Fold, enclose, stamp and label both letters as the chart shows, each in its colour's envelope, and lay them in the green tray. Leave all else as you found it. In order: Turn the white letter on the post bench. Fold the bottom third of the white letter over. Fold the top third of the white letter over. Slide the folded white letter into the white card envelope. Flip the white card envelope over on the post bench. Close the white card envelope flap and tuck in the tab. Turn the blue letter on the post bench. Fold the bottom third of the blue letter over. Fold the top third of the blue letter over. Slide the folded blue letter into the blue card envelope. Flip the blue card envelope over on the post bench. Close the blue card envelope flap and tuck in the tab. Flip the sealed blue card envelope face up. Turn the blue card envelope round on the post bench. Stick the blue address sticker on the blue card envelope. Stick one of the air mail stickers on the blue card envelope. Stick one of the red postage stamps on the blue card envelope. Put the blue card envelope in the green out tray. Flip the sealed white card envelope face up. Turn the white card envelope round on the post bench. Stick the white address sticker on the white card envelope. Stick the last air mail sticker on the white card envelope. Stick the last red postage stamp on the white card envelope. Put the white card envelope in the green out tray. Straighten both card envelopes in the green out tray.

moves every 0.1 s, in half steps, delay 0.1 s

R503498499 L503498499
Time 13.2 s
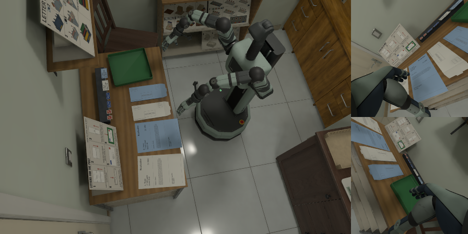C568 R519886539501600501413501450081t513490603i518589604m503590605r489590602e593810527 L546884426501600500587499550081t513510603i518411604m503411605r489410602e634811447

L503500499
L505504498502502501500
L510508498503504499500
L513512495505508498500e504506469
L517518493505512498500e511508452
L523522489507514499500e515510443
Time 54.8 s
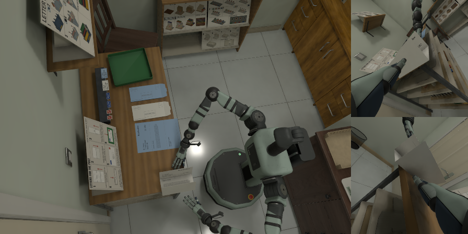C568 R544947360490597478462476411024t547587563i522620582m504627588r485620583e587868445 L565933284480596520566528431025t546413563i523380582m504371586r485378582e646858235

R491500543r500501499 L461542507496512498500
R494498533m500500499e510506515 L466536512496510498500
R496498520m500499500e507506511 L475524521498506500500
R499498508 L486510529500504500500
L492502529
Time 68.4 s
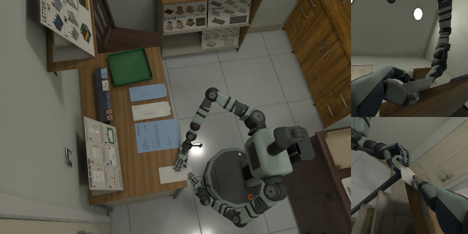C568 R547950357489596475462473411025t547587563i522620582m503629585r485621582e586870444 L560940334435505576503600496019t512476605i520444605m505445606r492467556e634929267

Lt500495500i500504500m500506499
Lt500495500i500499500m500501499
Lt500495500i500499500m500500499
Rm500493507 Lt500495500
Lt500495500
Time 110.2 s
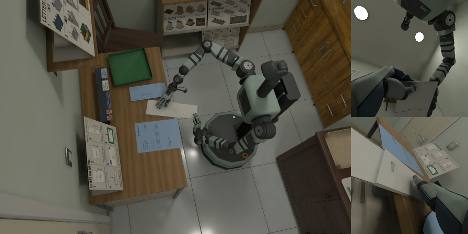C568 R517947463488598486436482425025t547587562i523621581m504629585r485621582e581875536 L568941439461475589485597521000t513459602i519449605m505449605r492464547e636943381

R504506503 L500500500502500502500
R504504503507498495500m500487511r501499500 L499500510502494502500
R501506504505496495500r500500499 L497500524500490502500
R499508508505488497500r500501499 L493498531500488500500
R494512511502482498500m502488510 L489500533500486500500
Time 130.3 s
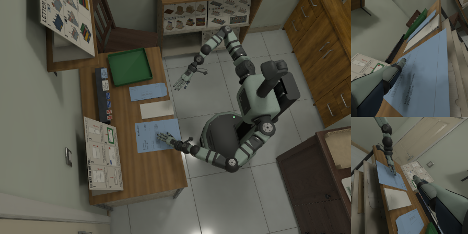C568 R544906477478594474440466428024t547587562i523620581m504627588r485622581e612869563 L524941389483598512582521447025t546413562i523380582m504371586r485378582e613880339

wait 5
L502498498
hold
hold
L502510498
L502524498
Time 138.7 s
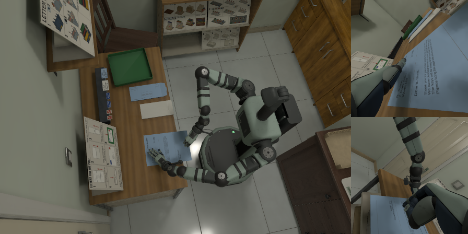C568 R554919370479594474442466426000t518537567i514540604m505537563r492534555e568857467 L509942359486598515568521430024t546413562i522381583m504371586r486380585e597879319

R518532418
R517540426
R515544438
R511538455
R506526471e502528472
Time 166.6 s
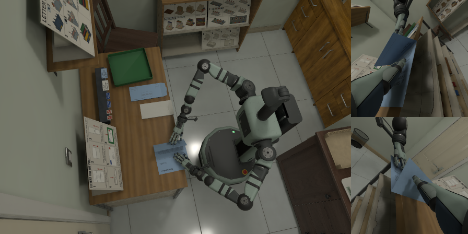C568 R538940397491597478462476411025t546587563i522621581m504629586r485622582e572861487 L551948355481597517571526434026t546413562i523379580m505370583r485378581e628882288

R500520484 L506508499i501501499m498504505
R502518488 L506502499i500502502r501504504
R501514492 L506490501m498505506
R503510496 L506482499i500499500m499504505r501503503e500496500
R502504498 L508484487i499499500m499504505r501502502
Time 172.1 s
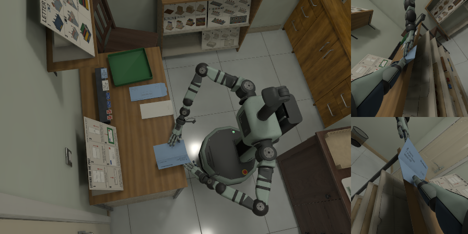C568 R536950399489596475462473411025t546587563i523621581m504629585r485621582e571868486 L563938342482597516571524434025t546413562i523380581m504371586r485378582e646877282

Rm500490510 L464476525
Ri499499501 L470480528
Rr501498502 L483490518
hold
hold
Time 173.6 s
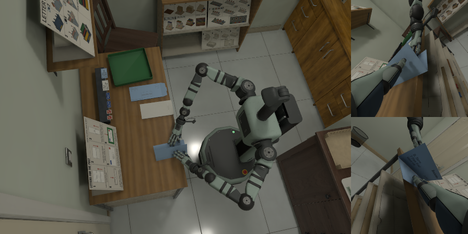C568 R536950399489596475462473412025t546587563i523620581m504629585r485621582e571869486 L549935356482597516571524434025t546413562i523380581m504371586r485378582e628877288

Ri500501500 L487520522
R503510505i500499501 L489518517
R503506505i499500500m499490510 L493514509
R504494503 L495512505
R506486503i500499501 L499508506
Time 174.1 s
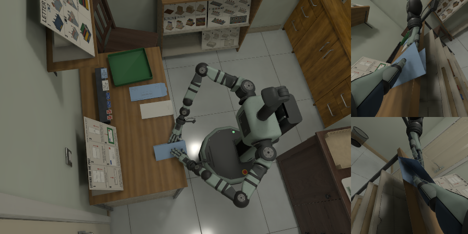C568 R536949399490596476462474411025t546587563i522621581m504627587r485621583e571867487 L546940361482597516571524434025t546413562i523380581m504371586r485378582e622879292

R504486503i500499501r500501500 L501504504
R501488508m500493507r500501499
R499492520m500497503e506500515 L502500502
R492494537m500499501
R488496555m500501499 L502500502
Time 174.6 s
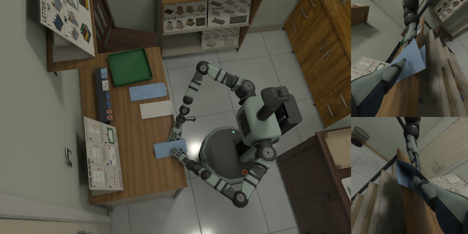C568 R536946403491597478462476411021t546587563i522620582m503621594r486619585e573866490 L546941362482597516571524434025t546413562i523380581m504371585r485378582e621879292

R485496560m500503497r500499500 L502502502
R489494549m500505495r500503497 L502506500
R497492532m500505495 L502510500
R507484519498502502500m500505495 L502512500
R518470515495506503500r500500499 L502514500
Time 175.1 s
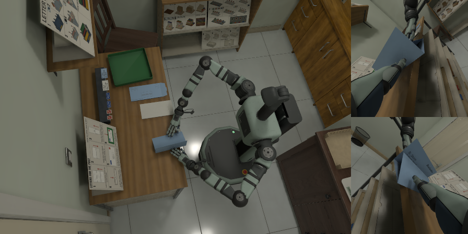C568 R534945414491597477462476411024t546587563i522620582m503627588r486621584e577865497 L546943362482597516571524434025t546413562i523380581m504371585r485378582e621880292

R530452519493510503500r500500499 L502518500
R537440524491510503500m500502498 L502520500e497520504
R539438526491510505500r500499500 L502520500
R535446521493510503500r499503496 L502518500
R526460516496508501500 L502514500
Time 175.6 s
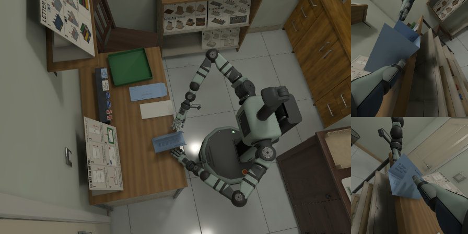C568 R542930420484595472454467417025t546587563i522620582m503629585r486617587e590861511 L545948362481597517571525434026t546413562i523379580m504369583r485377581e621884293

R515476510496504501500 L502512498
R505488505r500503496
R502496502500500500500 Li500502502m500503504r500502502
hold
Li499503503m499504504r500503503
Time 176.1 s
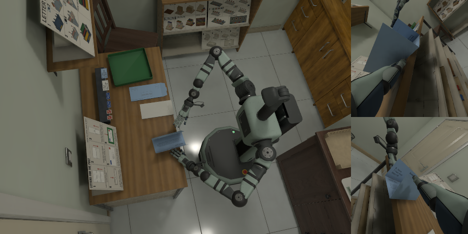C568 R544926422483594470453466419025t546587563i522620582m503629585r485619585e593861514 L545948362480596518570526434027t546413562i523378580m504368582r485377580e621884293

hold
R496502501500498500500 L504506499m499504504
R483510508502490500500 L505498497i500503503m500505505r500503503
R465520515506480499500 L503490494i500503503r500503503
R446530522508472497500 L499484492499502496500i500503504m500505505r500503503
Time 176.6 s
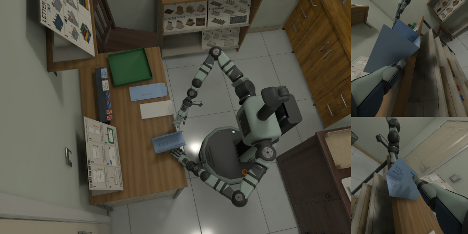C568 R540929423486595471459468415025t546587563i522620582m503629585r486619585e591861512 L545947362481597517571525434024t546413562i522381582m504371585r485380583e621883293

R438540521508468497500 L495486491498506498500i500501502m500503504r500500501
R442546512508468497500 L487492490500510500500i500498499r500499499
R454548499508472499500 L484496487500514500500i500498498m500498499r500498498
R466548487506478499500 L480498485500516500500m500497497
R481538481504486499500 L482498487500514500500i500498498
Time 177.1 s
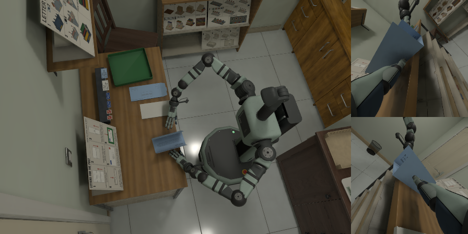C568 R527940426495597475482475405025t546587563i522620582m503629585r486619585e580862501 L542945359484597518565524428024t546413562i522380582m504373588r485379583e620881293

R493520477502492500500 L485498490500512500500i500498497
R502506476 L489498492500510500500i500498497
R505500479
R506498485 Li500499499
Li500498498
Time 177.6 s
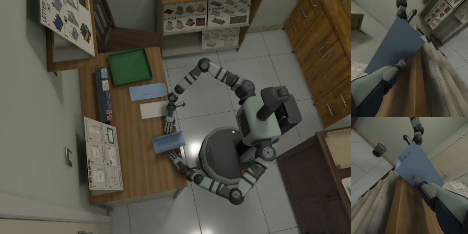C568 R526945420497597476487476404025t546587563i522620582m503629585r486619585e575865493 L539945357486597519558524423024t546413562i522381584m504371586r485379582e616881296

R502498498
Rr500499500 Li500498498
Rr500502497 Li501499498
hold
hold
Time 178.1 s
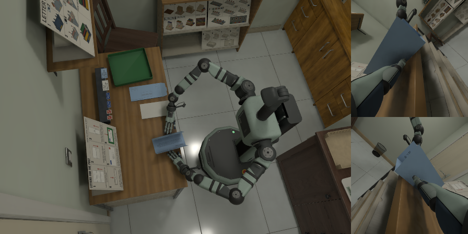C568 R526945419497597476486476404025t546587563i522620582m503629585r486618586e575865493 L539945357485597519559524423025t546413562i523380582m504371586r485379582e616881296

R503498496 Li500499499
R503500494
R503500492
R501502492500498500500 Li500498498
R499502492500492500500
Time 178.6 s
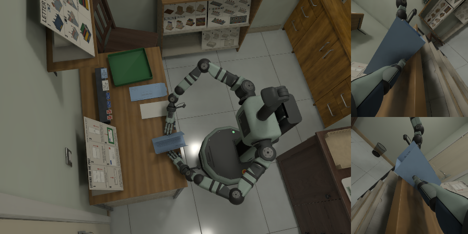C568 R526945418497597476487476404025t546587563i522620582m503629585r486619585e574865492 L539945357485597519559524423025t546413562i523379581m504371586r485379582e616881296

R497504493500490500500
R499506496500492500500
R501506496500494500500
R501504496 L502498500
R503506496
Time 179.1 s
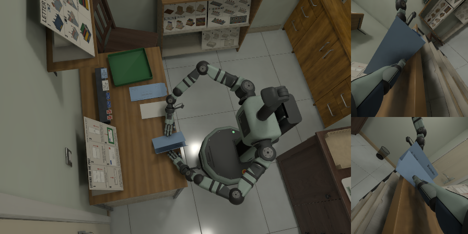C568 R525946416499597476493476403025t546587563i522620582m503630585r486619585e572867489 L539945357485597519559524423025t546413562i523379581m504371586r485379582e616881296

R505508497
R505510497
R503512496e498516498
R502514498
R502516500r499502497
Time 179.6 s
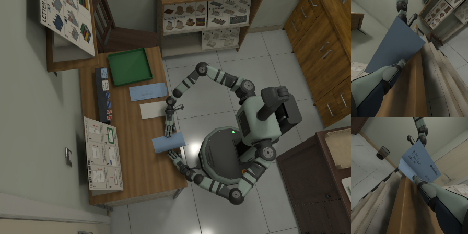C568 R525949415498597475493475403025t546587563i522620582m503630585r486620584e572869488 L539945357485597519559524423025t546413562i523379581m504371586r485379582e616880296

R502514500m501499501r499501498
R504512501r499501498
Ri501499501
R504510501m501498502r499500498
Rr499500498
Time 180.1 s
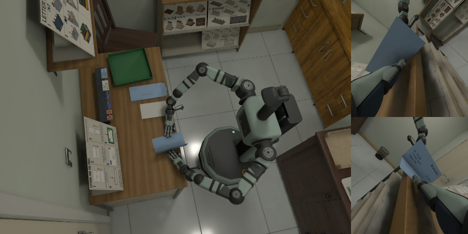C568 R525950415498596473493473404027t546587563i522621580m503631584r486622582e572871489 L539945357485597519559524423025t546413562i523379581m504371586r485379582e616880296

Rm501497502r499500498
Ri500498502m500498501r499500498
Rm500497502r499500498 L502496498
Rm500498501r499500497 L503488494
Ri500498503m501496502 L507480493500498500500
Rm501497501r499499498 L513474496500494500500
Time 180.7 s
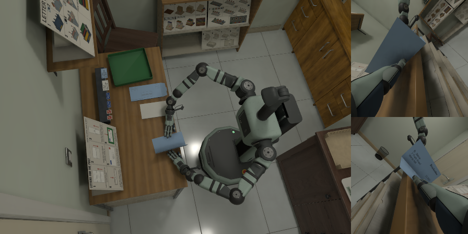C568 R525950415498596473493473404027t546587563i522621580m503631583r485623580e572871488 L539944356485597519559524423025t546413562i523379581m504371586r485379582e617879295

Rm501497501r499500498 L525470506500484500500
Rm500496504 L542464518500472500500
Ri500496505m500495505r499500500 L543464523500470500500e531496480
Rm500495506r500499503 L530474519500480500500
Rm501495506r501499504 L511486520500490500500
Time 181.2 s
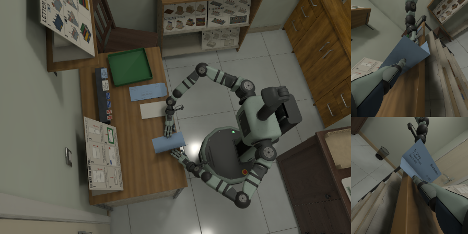C568 R525950415498596474493474404027t546587563i522622579m503630581r484623578e572871488 L547935359482597516572524435025t546413562i523379581m504371586r485379582e625877290

Ri501495505m501495507r501501500 L498490528500496500500
Rr501501500 L493494533
Rm500495507r501499502 L491500535
Rr500498503 L491504533
L491508531
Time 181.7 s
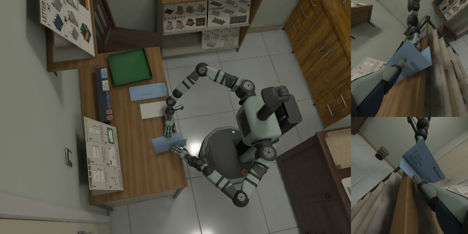C568 R525950415498596473493473404026t546587563i523621580m504630583r485624579e572871488 L547934366481597516574524438025t546413562i523379581m504371586r485379582e620876293

Rm500494507 L492514529
Rm500495506 L492518527
Ri500496505m500494506 L495518523
Rm500494507r500498502 L495518518
L498516514
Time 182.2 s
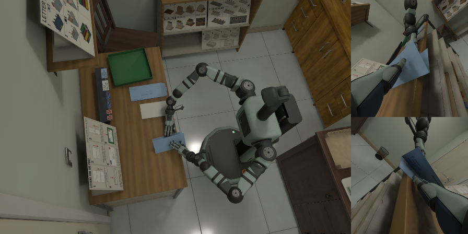C568 R525950415498596473493473404026t546587563i523621581m504630584r485622581e572871488 L544938374482597516574524438025t546413562i523379581m504371586r485379582e613879298

Rm500494507 L499516510
Ri500496504m500493507 L499514506
Rm500493507 L499510504e497514504
Rr500498502 L499506504
Rm500493508
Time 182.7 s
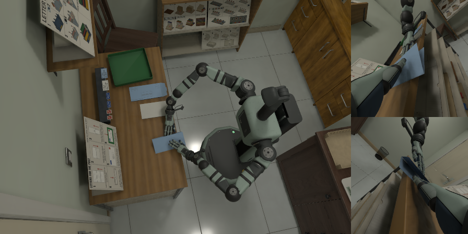C568 R525950415498596473494473404025t546587563i523620582m504629585r485622582e572871488 L543942376481597516574524438025t546413562i523379581m504371585r485379582e612882299

hold
Rr500498503
Rr500499502
R504506503
R504498503i500497503
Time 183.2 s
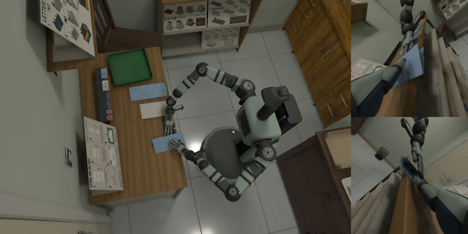C568 R525950415498596473494473404025t546587563i523620582m504629585r485622582e572871489 L543942377481597516574524438025t546413562i523379581m504371585r485379582e612882300

R504492503r500499501
R504488503
R501488508i500500501r500501499
R497492520i500502498m500496503r500501498
R491494535i500503497m499498501 L502502500
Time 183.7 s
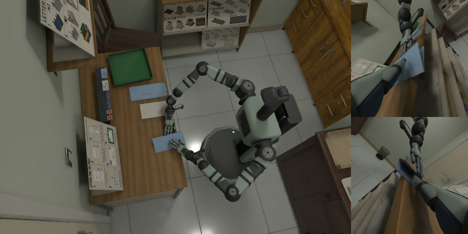C568 R525947417499597475493475403022t546587563i523619584m504624591r485621583e572868489 L543942376481597516574524438025t546413562i523379581m504371585r485379582e612882299

R484496554i500501498m499500500 L502506500
R484496552i500499500m500502499 L502512502
R491496533m500504496 L502514502
R504492517500504500500i500503497m500504496 L502516500
R517482511498510502500m500503496 L502518498
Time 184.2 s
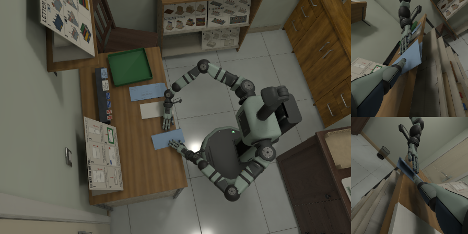C568 R522947427499597475493475403022t546587563i522616587m503626589r485621582e574868493 L543945377482597516574524438025t546413562i523379581m504371585r485379582e612883300

R531470511496518501500 L504518499
R542460516496526501500i500500499 L504516499
R548454519494530501500i500500499 L504514499i500501501m500502503
R550452518492530501500 Li500501501m500503504
R548452515492530503500i500499500e563502564 L503510496
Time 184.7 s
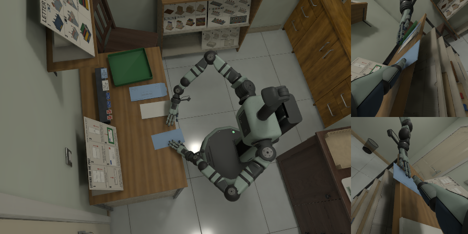C568 R532936431490595472470470409024t546587563i522618585m503629586r485621582e587862510 L543947377480596517574526438027t546413562i522378580m504368582r485377580e612885300

R548454517493530503500i500503496e566512560 L503510496i500502502m500503504
R540460514496524501500 Li500501501r500502503
R531470509496518499500 Li500502502m500503504
R519484505498510500500 Li500501500m500504504r500503503
Li500502501m500504505r500502502
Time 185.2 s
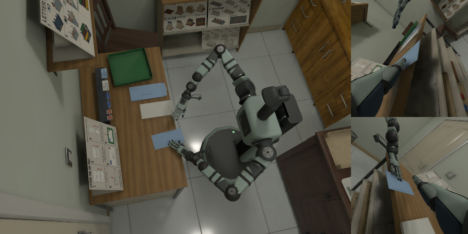C568 R541927435483594470454466418024t546587563i522618584m503629586r485621582e600864520 L543947377479596517574527438026t546413562i523379581m504369583r485377581e612885300

R502498500500500500500i500499500 Li500501500m500504504r500502502
Ri501502497 Li500502501m500505505r500502503
Ri500499500 Li500501499m500504504
Ri501504495 Li500501500m499506506r500503503
R500498498 Li500500497r500501502
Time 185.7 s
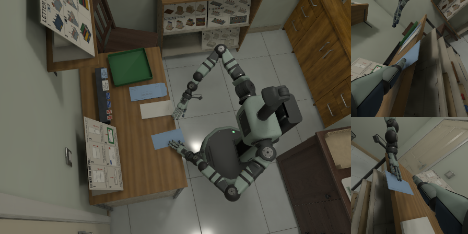C568 R541927435483594471453466418023t546587563i522616586m503629586r485621582e601865521 L543947377479596517574527438026t546413562i523379581m504370583r485378581e612885300

Li500500498
R500498498i500503496 Li500499496r500503503
Ri500499500 Li500500498r500502502
Ri500502497 Li500499499
Li500499500r500503504
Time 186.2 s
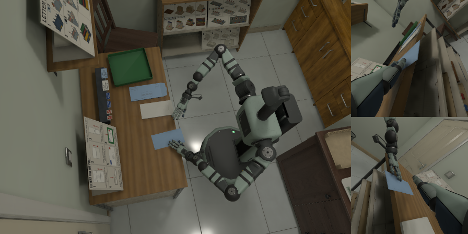C568 R541926435483594471453466418023t546587563i522617586m503629586r485621582e601865521 L543948377479596517574527438026t546413562i523378577m504369583r485377580e612885300

Ri500503496 Li500501504m500507507r500504504
Rt509494503i500499501m500498502r500499501 Lm500507508
Rt519473517i499489510m501489510r501483513 Lm499508508r500504504
Rt512447532i498480515m502477516r503439516 Li500501501m499508509r500504504
Rt484427539i498477515m502467517r506417488
